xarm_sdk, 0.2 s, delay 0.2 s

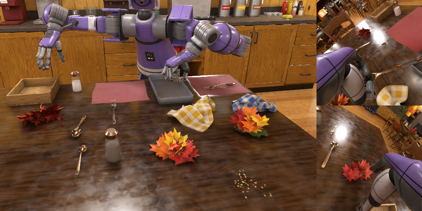R 497 -297 950, 0 0 -100, 100 0 0, 96, tips 15 -12 123, 21 106 124, 4 106 125, -13 107 122. L 487 241 908, 1 -2 -100, -35 94 -2, 7, tips 18 -31 106, 18 -62 108, 6 -43 69, -10 -41 61. Base. Camera 1397 418 1258, -87 -24 -44, -26 97 0
right.set_servo_cartesian([496.9, -297.5, 950.0, 179.9, 0.0, 90.0])
right.set_gripper_position(850)
right.move_thumb(14.9, -12.0, 123.1)
right.move_index(21.1, 105.6, 124.2)
right.move_middle(3.9, 106.3, 125.3)
right.move_ring(-12.6, 106.7, 121.6)
left.set_servo_cartesian([487.4, 240.5, 907.7, -179.0, 0.0, -159.6])
left.set_gripper_position(61)
left.move_thumb(17.6, -30.9, 106.4)
left.move_index(18.3, -62.0, 107.5)
left.move_middle(6.3, -43.5, 68.7)
left.move_ring(-10.0, -41.4, 60.5)
base.move(0.0, 0.0, 0.0)

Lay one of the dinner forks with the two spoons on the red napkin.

right.set_servo_cartesian([496.9, -297.4, 950.0, 179.9, 0.1, 90.0])
left.set_servo_cartesian([435.4, 254.3, 908.6, -178.1, -0.6, -171.7])
left.set_gripper_position(0)
left.move_thumb(17.5, -32.3, 105.2)
left.move_index(18.9, -58.3, 106.0)
left.move_middle(6.3, -43.5, 68.0)
left.move_ring(-10.0, -41.3, 60.6)
base.move(-0.2, 0.0, 0.0)
